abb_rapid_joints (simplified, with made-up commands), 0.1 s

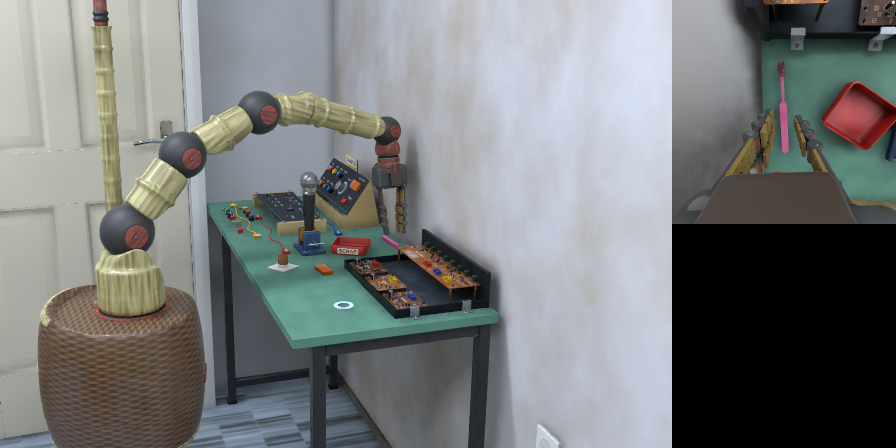R joints -28 42 15 50 -6 71 105, 732 348 60, 8 -7 -99, -96 -26 -6, 32. Torso joints 18. Base. Camera 343 -1860 707, 10 96 -27, 99 -10 0
MoveAbsJ [-28.4,41.7,15.2,50.1,-6.1,70.7,105.3], v10, fine, tool0;
g_MoveTo 31.9;
Set_torso [17.8];
Set_base [0.0,0.0,0.0];

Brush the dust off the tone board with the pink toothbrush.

MoveAbsJ [-28.1,42.4,16.0,50.4,-6.2,69.1,105.2], v100, fine, tool0;
Set_base [0.0,-0.1,0.0];
